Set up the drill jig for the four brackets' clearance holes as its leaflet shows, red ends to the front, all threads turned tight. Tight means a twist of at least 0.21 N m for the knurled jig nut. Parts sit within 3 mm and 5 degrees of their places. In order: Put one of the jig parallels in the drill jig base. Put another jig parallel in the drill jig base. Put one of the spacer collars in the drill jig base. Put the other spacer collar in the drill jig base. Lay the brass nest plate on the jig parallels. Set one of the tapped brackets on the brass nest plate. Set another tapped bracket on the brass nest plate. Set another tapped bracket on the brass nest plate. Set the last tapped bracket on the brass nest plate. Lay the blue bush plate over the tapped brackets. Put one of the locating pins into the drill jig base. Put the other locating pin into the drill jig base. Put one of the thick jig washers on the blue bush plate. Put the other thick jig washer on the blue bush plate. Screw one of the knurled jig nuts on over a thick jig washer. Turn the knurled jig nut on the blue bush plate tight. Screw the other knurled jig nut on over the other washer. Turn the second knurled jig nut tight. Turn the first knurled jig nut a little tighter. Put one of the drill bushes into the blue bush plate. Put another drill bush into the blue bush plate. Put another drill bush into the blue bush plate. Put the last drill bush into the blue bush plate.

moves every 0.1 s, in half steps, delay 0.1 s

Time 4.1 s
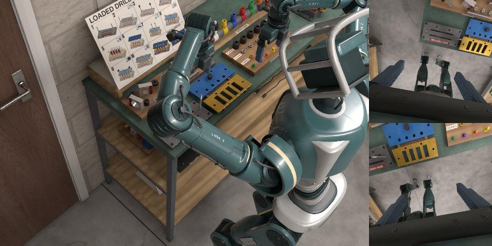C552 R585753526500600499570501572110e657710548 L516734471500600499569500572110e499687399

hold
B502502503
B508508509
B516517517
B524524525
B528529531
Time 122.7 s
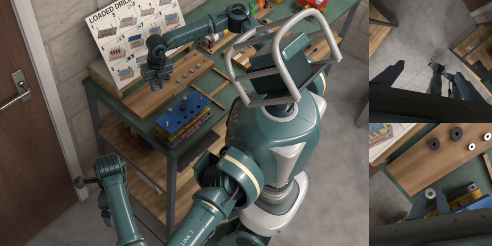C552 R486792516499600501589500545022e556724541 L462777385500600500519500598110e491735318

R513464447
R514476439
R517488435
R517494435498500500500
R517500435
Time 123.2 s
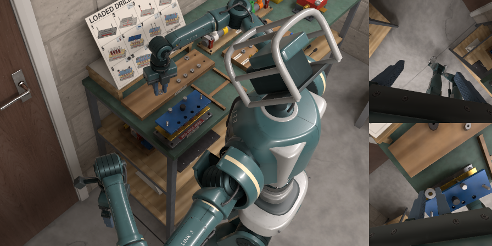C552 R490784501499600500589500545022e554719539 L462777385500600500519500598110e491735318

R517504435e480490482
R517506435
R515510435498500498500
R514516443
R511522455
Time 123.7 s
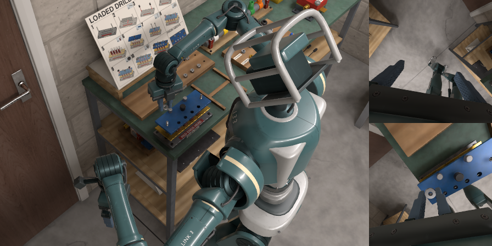C552 R494785483500600499589500545022e549718534 L462777385500600500519500598110e491736318

R507524473
R503520486
R500512496498500502500
hold
R500500502500500500500
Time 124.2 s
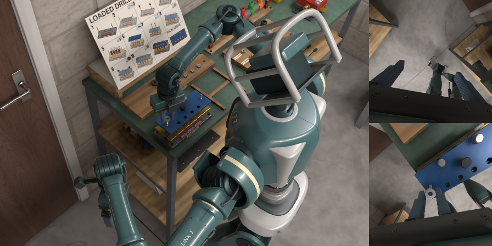C552 R496790476500600498589501545022e546720532 L462777386500600500519500598110e491735318

R500498500
R500500500
R500504500
R500508498
R500510498
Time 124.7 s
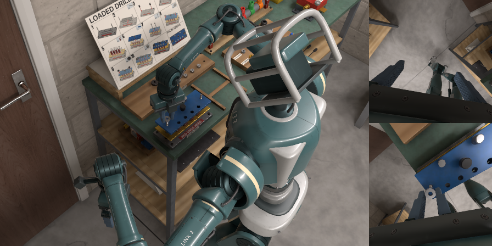C552 R496790476500600498589501545022e546721532 L462777385500600500519500598110e491736318

R500512498
R500512500
R498510500
R498510500
R500512500
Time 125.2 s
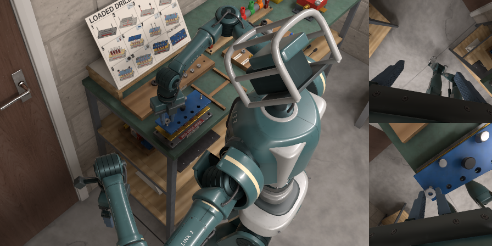C552 R496793476500600498589501545022e545722532 L462777386500600500519500598110e491736318

R500516500
R498516498
R500510498
R498510498
R498510498
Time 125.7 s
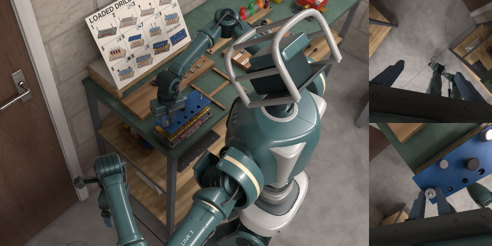C552 R496796476500600499589500545022e545724532 L462777386500600500519500598110e491736318

R498510498
hold
hold
hold
R498500498500500500510
R498500498500500500509
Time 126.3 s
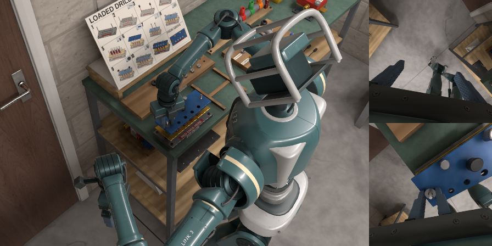C552 R496798476500600499589500545022e545725531 L462777386500600500519500598110e491736318

hold
hold
hold
hold
R502490502
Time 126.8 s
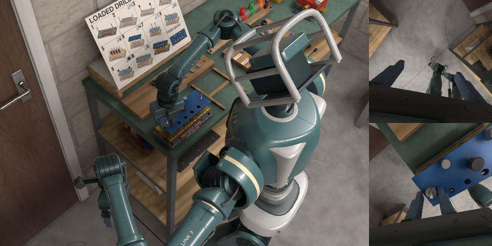C552 R496798476500600499589500545031e544725531 L462777385500600500519500598110e491736318

R502470504
R504454524
R510448555500496500500
R518458580500494500504
R520476595500494500500
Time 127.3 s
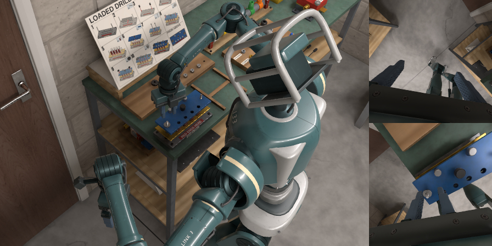C552 R498788484500600499589501546032e549721535 L462777385500600500519500598110e491736318

R520488603500494500500e566494541
R521496605500494498500e567498537
R521500605502492500500e565506533
R521502605502492500500e560504526
R521500605500494500500e556506522
